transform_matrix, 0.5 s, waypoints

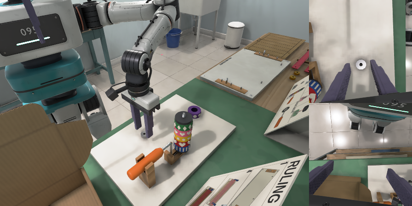R 301 -49 380, 0 0 -100, 0 100 0, 128. L 466 207 57, 0 0 -100, -98 -21 0, 48. Base. Camera 889 10 549, -67 39 -63, 54 84 -5
right matrix: -1.000 0.001 0.001 0.301 0.001 1.000 0.003 -0.049 -0.001 0.003 -1.000 0.380; gripper: 0.128
left matrix: 0.212 -0.977 0.001 0.466 -0.977 -0.212 0.000 0.207 0.000 -0.001 -1.000 0.057; gripper: 0.048
base: 0.000 0.000 0.000

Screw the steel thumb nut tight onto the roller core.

right matrix: -1.000 0.001 0.005 0.301 0.001 1.000 0.002 -0.049 -0.005 0.002 -1.000 0.380
left matrix: 0.211 -0.977 0.001 0.465 -0.977 -0.211 -0.001 0.208 0.001 -0.001 -1.000 0.033
base: -0.001 0.000 0.000
